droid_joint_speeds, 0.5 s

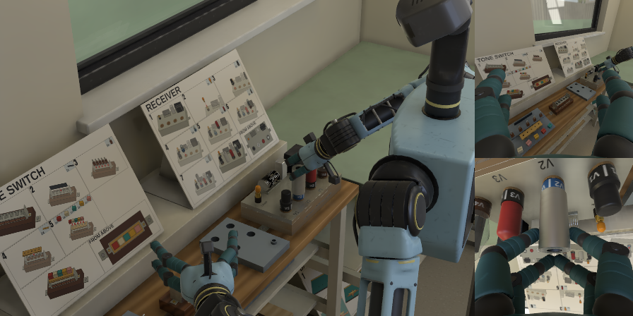R joints 21 74 -56 123 11 -64 1, 468 -358 142, 64 -28 -72, 41 91 1, 29, tips 18 -22 130, 19 24 131, -19 6 126, -19 -5 126. L joints -13 26 59 117 -61 91 -143, 361 375 420, 63 -77 -7, -78 -63 -2, 112, tips 19 66 131, 19 -66 131, -19 -66 131, -19 66 131. Torso joints 809. Base. Camera -176 1293 1241, 38 -77 -52, -90 -43 -2

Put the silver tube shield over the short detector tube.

[-0.03, -0.04, -0.02, -0.05, -0.06, 0.03, 0.02, 0.87, 0.000, 0.000, 0.000, 0.000, 0.000, 0.000, 0.000, 0.000, 0.000, 0.000, 0.000, 0.000, 0.00, 0.00, 0.00, 0.00, 0.00, 0.00, 0.00, 0.00, 0.000, 0.000, 0.000, 0.000, 0.000, 0.000, 0.000, 0.000, 0.000, 0.000, 0.000, 0.000, 0.000, 0.000, 0.000, 0.000]
